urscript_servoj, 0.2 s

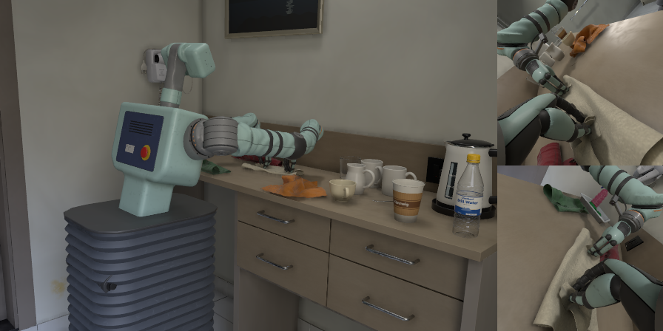R joints 89 27 -48 45 123 -90 -32, 656 -31 854, 0 0 -100, 3 100 0, 0, tips 13 36 105, 17 49 105, 3 44 106. L joints 85 40 -52 55 131 -91 -34, 648 117 854, 0 0 -100, -4 100 0, 0, tips 15 -38 104, 18 -50 105, 3 -40 106. Torso joints 152. Base. Camera -782 -1291 1259, 68 71 -20, 73 -69 2
servoj([1.5499, 0.4628, -0.8416, 0.7914, 2.1439, -1.5752, -0.5578]) # right
rq_move(255) # right
set_thumb([0.013, 0.036, 0.105]) # right
set_index([0.017, 0.049, 0.105]) # right
set_middle([0.003, 0.044, 0.106]) # right
servoj([1.4774, 0.6975, -0.9020, 0.9648, 2.2885, -1.5866, -0.5984]) # left
rq_move(255) # left
set_thumb([0.015, -0.038, 0.104]) # left
set_index([0.018, -0.050, 0.105]) # left
set_middle([0.003, -0.040, 0.106]) # left
set_torso([0.152])
set_base([0.000, 0.000, 0.0000])

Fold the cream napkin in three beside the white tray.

servoj([1.5492, 0.4606, -0.8421, 0.7937, 2.1420, -1.5727, -0.5557]) # right
set_thumb([0.015, 0.052, 0.098]) # right
set_index([0.017, 0.041, 0.101]) # right
set_middle([0.004, 0.036, 0.102]) # right
servoj([1.4758, 0.6995, -0.9014, 0.9662, 2.2890, -1.5874, -0.5991]) # left
set_thumb([0.015, -0.053, 0.098]) # left
set_index([0.017, -0.040, 0.102]) # left
set_middle([0.004, -0.035, 0.103]) # left
set_base([0.000, 0.000, -0.0003])
